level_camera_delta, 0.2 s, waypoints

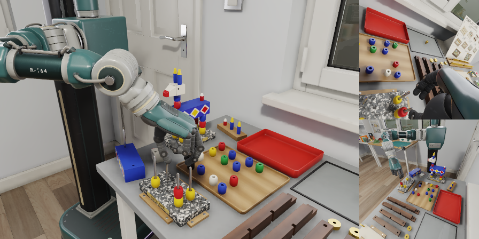R -8 314 495, 1 100 0, 100 -1 4, 27, tips 15 26 124, 23 68 125, 6 68 126, -10 40 66, -22 39 59. Camera 457, 0 41 91, 100 1 0

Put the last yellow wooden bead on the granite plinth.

R503480524499480500499t500499500i500500500m500500500r500500500l500500500
